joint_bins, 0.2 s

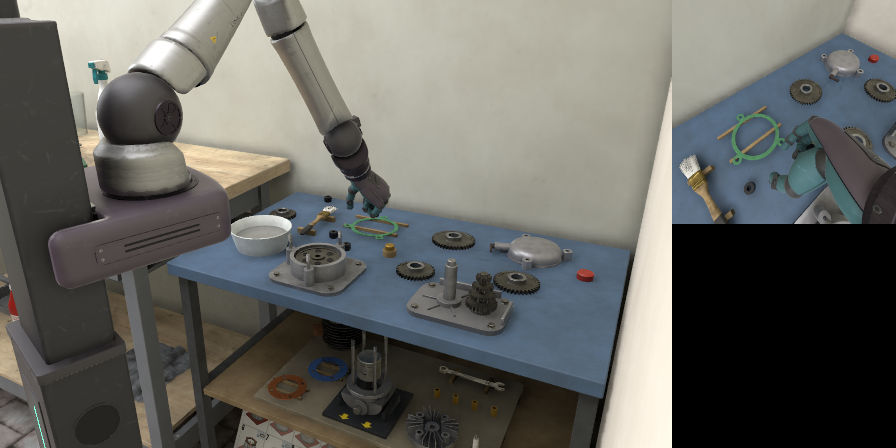R joints -19 56 -15 101 -53 -15 122, 603 115 95, 8 57 -82, 76 -57 -32, 23, tips 15 20 124, 15 73 126, 6 43 74, -10 40 66, -21 39 60. Torso joints 795. Base. Camera -256 -797 572, 60 70 -38, 76 -65 -1

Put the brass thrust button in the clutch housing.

104 150 91 144 193 86 90 43 128 132 128 128 126 128 128 128 127 128 128 128 128 128 128 129 128 128 128
